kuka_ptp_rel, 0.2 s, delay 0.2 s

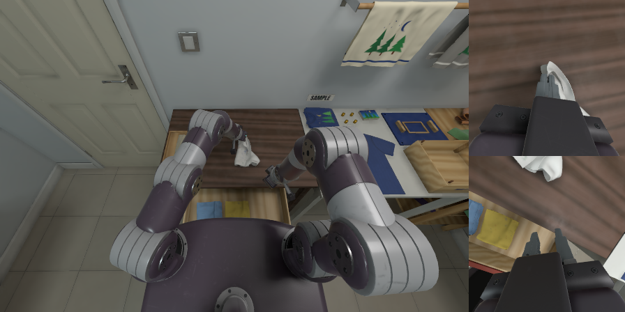R joints -4 -8 85 90 -13 -7 -22, 368 -159 882, 33 6 -94, 61 -77 17, 31. L joints -21 79 -6 73 -1 1 1, 643 -30 840, 51 -19 -84, -35 -94 0, 2. Torso joints 768. Base. Head 0 57. Camera 13 -1 1630, 54 0 -84, 0 -100 0

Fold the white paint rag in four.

L: PTP_REL {A1 -0.36, A2 -5.33, A3 0.91, A4 5.73, A5 0.74, A6 -0.68, A7 -0.80}
L: GRIP(0.0)
